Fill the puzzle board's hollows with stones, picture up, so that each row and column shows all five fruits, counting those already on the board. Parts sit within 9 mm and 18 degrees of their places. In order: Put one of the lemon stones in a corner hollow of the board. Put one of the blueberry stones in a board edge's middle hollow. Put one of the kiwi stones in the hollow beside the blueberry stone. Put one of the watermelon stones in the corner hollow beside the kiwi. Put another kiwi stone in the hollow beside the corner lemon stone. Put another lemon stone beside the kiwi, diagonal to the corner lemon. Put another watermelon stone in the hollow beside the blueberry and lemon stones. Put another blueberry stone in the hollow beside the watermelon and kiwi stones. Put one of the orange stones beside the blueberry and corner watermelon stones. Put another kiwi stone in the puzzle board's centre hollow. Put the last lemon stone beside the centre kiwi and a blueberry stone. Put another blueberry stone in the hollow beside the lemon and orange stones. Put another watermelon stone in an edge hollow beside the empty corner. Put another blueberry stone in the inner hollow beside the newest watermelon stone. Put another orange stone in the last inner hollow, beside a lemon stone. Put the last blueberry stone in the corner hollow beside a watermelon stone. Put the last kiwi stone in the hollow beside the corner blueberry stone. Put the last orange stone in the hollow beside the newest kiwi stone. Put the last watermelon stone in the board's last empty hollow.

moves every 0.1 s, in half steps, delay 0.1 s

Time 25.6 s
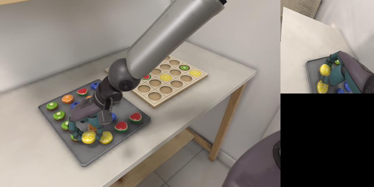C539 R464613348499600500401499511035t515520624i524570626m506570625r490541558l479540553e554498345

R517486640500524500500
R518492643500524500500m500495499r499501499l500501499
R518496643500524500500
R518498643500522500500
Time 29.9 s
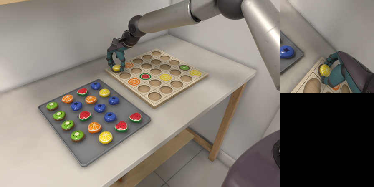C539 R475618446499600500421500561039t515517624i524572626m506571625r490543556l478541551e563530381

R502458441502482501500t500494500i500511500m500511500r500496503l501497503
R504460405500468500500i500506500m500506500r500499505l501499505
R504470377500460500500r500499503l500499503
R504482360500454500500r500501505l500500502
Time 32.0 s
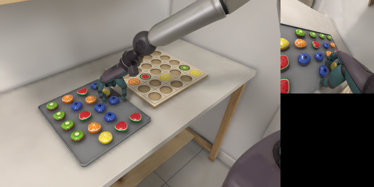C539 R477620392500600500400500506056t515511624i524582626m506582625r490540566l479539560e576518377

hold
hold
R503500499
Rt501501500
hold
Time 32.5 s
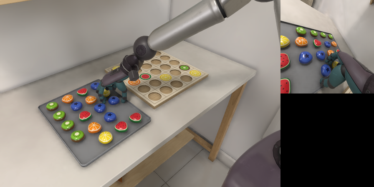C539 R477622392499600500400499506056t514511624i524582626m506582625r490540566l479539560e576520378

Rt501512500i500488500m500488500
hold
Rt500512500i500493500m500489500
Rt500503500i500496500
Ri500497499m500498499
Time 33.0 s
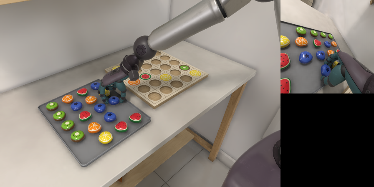C539 R477622392499600500400499506038t515519625i524572626m506572626r490540566l479539560e576520378

Rt500507498i499495498m500497498r500500498l500500498
Rt501512498i499494499m500495498r500500497l501500497
Ri499495499r500500497
R503496499i500495499m500494499r500500497l501501497
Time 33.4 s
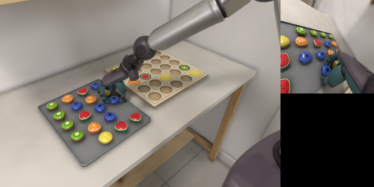C539 R477622392499600500400499506037t515519624i524569625m506571625r490540564l479539557e576520378

R500486500t501512498i500494499r500500497
R503470508500502500500r500500497l500500498e515494500
R507448520500506500500t500509499i499496500m500496499r500500497l500500498
R517440548500514500500l500501498
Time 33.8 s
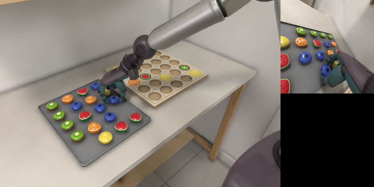C539 R477620392499600500400499507036t515519624i524569625m506570625r490540560l479540554e577519378

R526446579500524500500i499496499r500501498l500501498
R535460607500532500500t500511498m500495498r500501498l500501498
R539474623500538500500t500512498i499495499m500494498
R541486628500540500500t501513498r499501499l500501499
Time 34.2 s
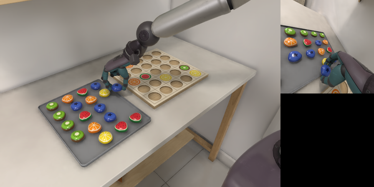C539 R480612402499600500401499517036t515519624i524569626m506570625r490541558l479541552e581516377

R542492631500540500500i499494499r499501499
R544496632500540500500
R542498631500540500500t500509499i500496499m500496499r500501499
R542498631502540501500
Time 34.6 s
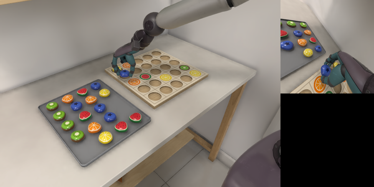C539 R487611426500600499409500541036t515519624i524569626m506570625r490542556l478542551e581518378

R542498631502540501500
R541500628502540501500t501511498m500495499r500501500
R540502626500538500500t501510498m500496499
R536504614500536500500t501511498m500495499
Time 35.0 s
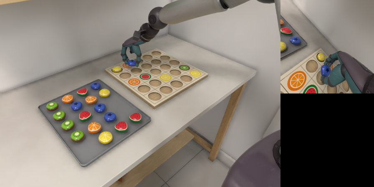C539 R493611445499600499419500558036t515519625i524569626m506571625r490543556l478542551e579522380

R532508597501530498500t500512498i499494499m500494498
R525510572503522499500t500510498i499495499
R516512547503516499500t500512498
R510516528t500509499i499496499m500496499
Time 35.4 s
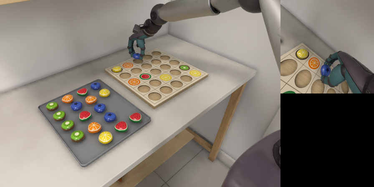C539 R499613463500600499431500573036t515519624i524569626m506570625r490543556l478542551e574529383

R504520510
R503524503
R503524499
R501522498
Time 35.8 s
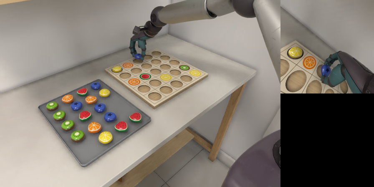C539 R499616466500600500433500575036t515519625i524569626m506571625r490543556l478542551e573532384

R501516498
R501510498
hold
hold
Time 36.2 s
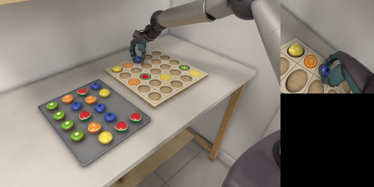C539 R499619466500600500433500574036t515519625i524569625m506571625r490543556l478542551e573533385

hold
hold
Rt500505499i500498499m500498499
R501494498t500501500i500499500m500499500
R501484498t500498500i500502500m500502500
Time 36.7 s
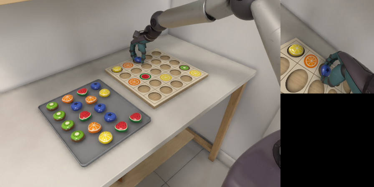C539 R499619466500600500433500574037t515519625i524569625m507571625r490543556l478542551e573533385

R498474495t500496500i500504500m500504500
R484462476500496500500t500490500i500513500m500512500r500499502l500499501e506482491
R466456450500490500500t500494500m500510500r500500504l500500503e502468484
R444462419500482500500i500507500r500499504l500499503
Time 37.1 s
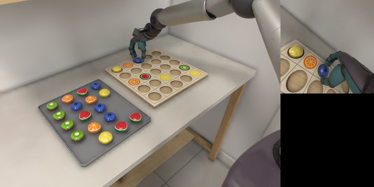C539 R498615464500600500433500574053t515511625i524578626m507579626r490542557l478541552e573530383

R428470396500478500500t500501500m500501500l501498506
R418484381500476500500r500497504
R413490377500474500500r500498504l500500503
R414494375500474500500r500499504l500500502
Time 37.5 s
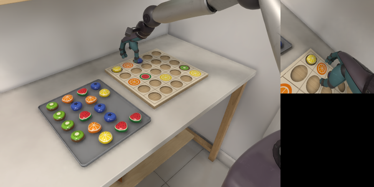C539 R488611451500600500425500567057t515511625i524582626m507582626r490541562l479539557e571524380

R413496377499474502500
R414498375499474502500
R413498377499474502500r500500501
R414498375500474500500
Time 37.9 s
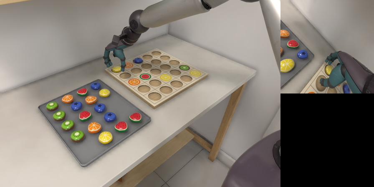C539 R474610431499600500417499555056t515511625i524582626m507582626r490540565l478539559e565519374

R414498375500474500500
R414498375500474500500
R415498378500474500500
R415498378500474500500e451510478
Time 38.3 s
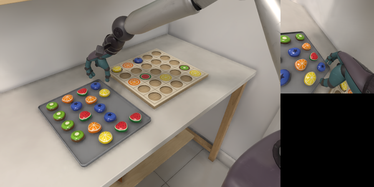C539 R458611408499600500409499541056t515511625i524582626m507582626r490540566l478539559e555517368

R415498378500474500500e448514479
R413500377499474502500e446518478
R415502380499474502500
R422508387499476502500
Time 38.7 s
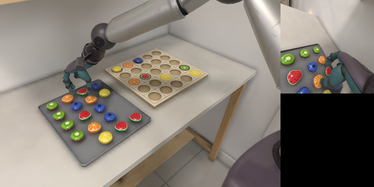C539 R443611389499600500404499527056t515511625i524582626m507582626r490540566l478539559e546519364

R434514401500478500500
R454518428
R471520454500490500500
R486514477
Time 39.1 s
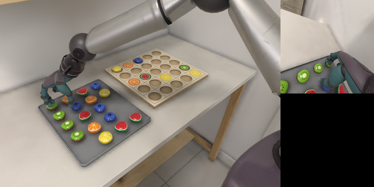C539 R433613374500600500401500516056t515511625i524582626m507582626r490540566l478539559e540521361

hold
hold
hold
hold
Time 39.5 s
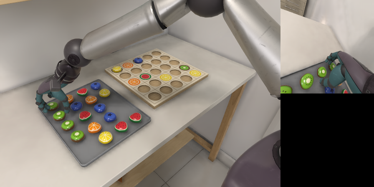C539 R431615371499600500401499514056t515511625i524582626m507582626r490540566l478539559e538523360

R504518501
R506536502
R506546500
R504538500
R503522499
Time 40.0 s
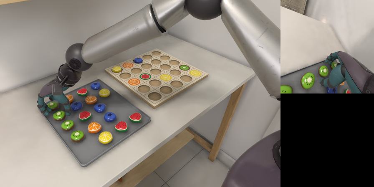C539 R432620372499600500401500514056t515511625i524582626m507582626r490540566l478539559e536526361

hold
hold
hold
Rt500506500i500494500m500494500
Rt500512500i500488500m500488500
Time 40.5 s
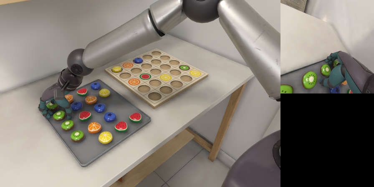C539 R432622372499600500401499514056t515511625i524581626m507582626r490540566l478539559e536526361

Ri500488500m500488500
Rt500510500i500494500m500494500
Rt501501499m500499499
Rt501505499i499497499m500497499r500500499l501500499
Rt501510498i499495499m500495498r500500497l501500497
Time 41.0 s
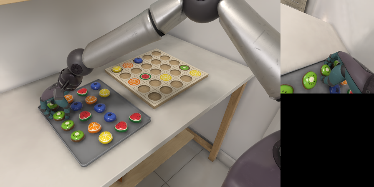C539 R432622371500600500401500514038t515518625i524571626m507572625r490540566l478539559e536526361

Rt501512498i499494499
Rt501512498r500500497l501500497
R502488501t501513498i499494499m499494499r500500497
R504476501r500500497l500500498
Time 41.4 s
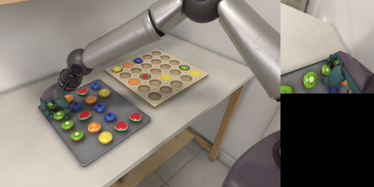C539 R432622372500600500401500514036t515519624i524570626m507570625r490540563l479539556e536526361

R514454514499504502500r500500497l500500498
R528438533499508502500
R550440563500514500500t500509499i500495499m501496499r500501497l500501498
R570452588500518500500t500510499i500494499l500501498
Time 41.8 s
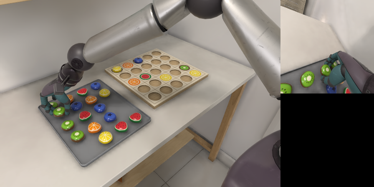C539 R434616374499600500401499517036t515519624i523570626m506570626r490540559l479539554e541521362

R583470606500522500500t500511498m500495498
R590482614500524500500t501513497r499501499l500501499
R591492616500526500500
R591496616500526500500t501513498r500501499l500501499
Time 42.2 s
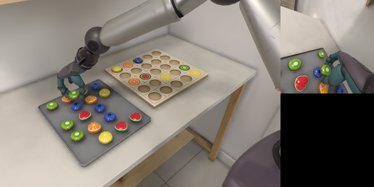C539 R447611391499600500404499529036t514519624i524570626m506570625r490541557l478541552e551517366

R592498614500526500500t501508499i499495499m500496499r500502499e556498531
R592498614500524500500
R591498616500524500500t501509499
R591498616500524500500
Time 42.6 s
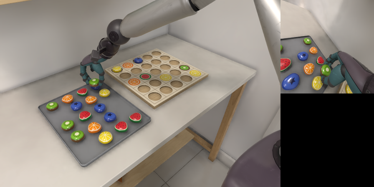C539 R461611410499600500409499542036t515519624i524570626m506570625r490543556l478542551e560516371

R591498616501526498500
R592498614501526498500
R590498614500526500500
R590498615500524500500
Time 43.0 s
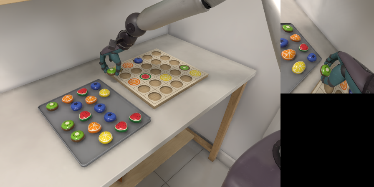C539 R476611429500600500416500554036t515519624i524570626m506570625r490543556l478542551e567518374

R591500616500524500500t500509499
R591498616502524501500
R591500616502526501500
R590500614502526501500t501511498
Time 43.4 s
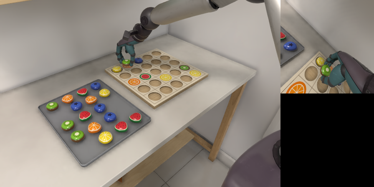C539 R488611446499600500423500564037t514519625i524570626m506570625r490543556l478542551e572521378

R588502613500526500500t501512498i499494499m500495499e528546533
R586502608500524500500t501513498
R576506595500522500500i499493498
R565508580500518500500
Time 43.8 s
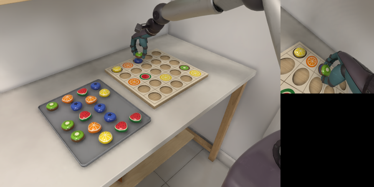C539 R502611464499600500433499574036t514519624i524570626m506570626r490543556l478542551e577527383

R544512556501512498500m500494498
R529514535503508499500
R515518517
R507522505
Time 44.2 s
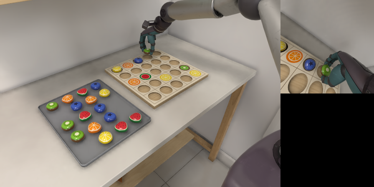C539 R512614476500600500440500580036t514519624i523570625m506570625r490543556l478542551e578534386

R502524501500500500500
R501524498t501510498i500495499m500496499
R499518497t501508499m500497499
R501512498t501509498
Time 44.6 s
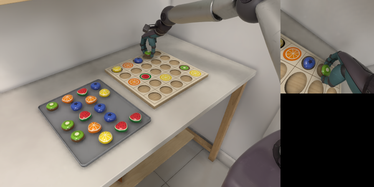C539 R512618476500600500440500580036t514519624i524570625m506570625r490543556l478542551e578536387

hold
Ri499496499
R501500498
hold
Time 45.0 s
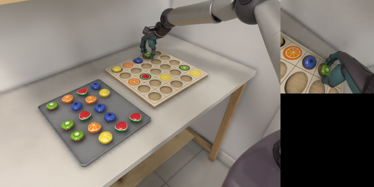C539 R512619476500600500440500580036t514519624i524570625m506570625r490543556l478542551e578536387

hold
hold
R501496498t500507499i500496499m500497499
R501494498t500502500i500499500m500499500
R501486498t500499500i500501500m500501500
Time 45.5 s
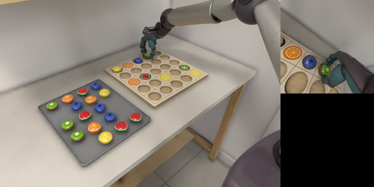C539 R512619476500600500440500580037t514519624i524570625m506571625r490543556l478542551e578537387

R501478496t500497500i500503500m500503500
R499464476500496500500t500495500i500505500m500505500
R495456448500490500500t501492500i500511500m500511500r500500503l500499504
R490458412500482500500t501495500i500509500m500509500r500499504l500499503
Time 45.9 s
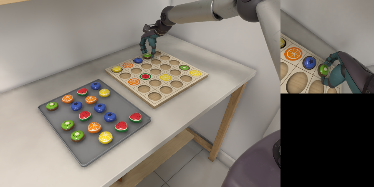C539 R512615474500600500439500579049t514513624i524577625m506577626r490543557l478541552e579532385

R487470383500476500500r500498507l501498506
R484482367499472502500m500501500r500499504l500499503
R483490360499470502500r500501503l500500503
R484494358500470500500t500501500r500500502l500500502
